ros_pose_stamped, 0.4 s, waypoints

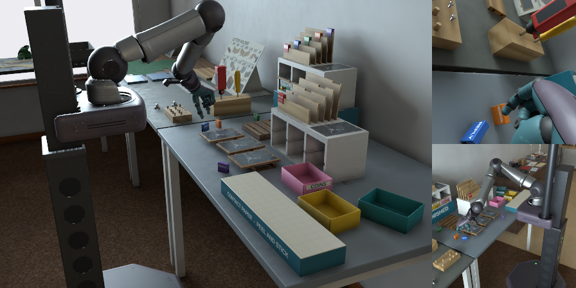R 478 343 78, 17 -17 -97, 71 71 0, 29, tips 15 16 124, 15 77 125, 7 43 74, -10 40 66, -21 39 59. Base. Camera -104 -1332 630, 33 87 -36, 93 -36 -3
pose: {position: {x: 0.4778, y: 0.3432, z: 0.0776}, orientation: {x: 0.380, y: 0.917, z: -0.045, w: 0.114}}
gripper: {position: 0.0291}
thumb: {thumb_x: 0.0146, thumb_y: 0.0161, thumb_z: 0.1241}
index: {index_x: 0.0150, index_y: 0.0773, index_z: 0.1253}
middle: {middle_x: 0.0066, middle_y: 0.0431, middle_z: 0.0736}
ring: {ring_x: -0.0099, ring_y: 0.0403, ring_z: 0.0660}
little: {little_x: -0.0212, little_y: 0.0389, little_z: 0.0594}
base: {forward: 0.0000, left: 0.0000, turn_left: 0.000}

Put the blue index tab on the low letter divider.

pose: {position: {x: 0.4743, y: 0.3423, z: 0.0375}, orientation: {x: 0.462, y: 0.879, z: -0.053, w: 0.108}}
gripper: {position: 0.0332}
thumb: {thumb_x: 0.0146, thumb_y: 0.0131, thumb_z: 0.1241}
index: {index_x: 0.0150, index_y: 0.0803, index_z: 0.1253}
middle: {middle_x: 0.0066, middle_y: 0.0431, middle_z: 0.0737}
ring: {ring_x: -0.0099, ring_y: 0.0400, ring_z: 0.0654}
little: {little_x: -0.0210, little_y: 0.0389, little_z: 0.0595}
base: {forward: 0.0000, left: 0.0001, turn_left: 0.000}
